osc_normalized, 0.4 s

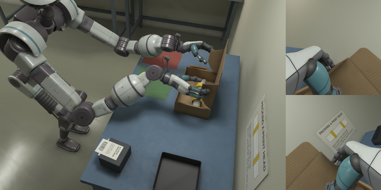R 1027 -85 1061, 82 50 -27, 52 -85 1, 65, tips 21 17 153, 30 104 155, 6 100 155. L 1037 156 1058, 82 -50 -27, -52 -86 0, 63, tips 21 -16 153, 29 -101 155, 6 -99 154. Base. Camera 997 -1006 1939, -20 65 -74, 96 29 0

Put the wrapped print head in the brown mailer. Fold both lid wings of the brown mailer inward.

[0.000, 0.091, -0.003, -0.001, 0.001, 0.068, -0.04, 0.000, 0.000, 0.000, -0.003, -0.006, 0.002, 0.000, 0.000, 0.000, -0.004, -0.090, 0.002, -0.005, 0.006, -0.069, -0.03, 0.000, 0.000, 0.000, 0.005, 0.008, 0.001, 0.000, 0.000, 0.007, 0.000, 0.000, 0.000]
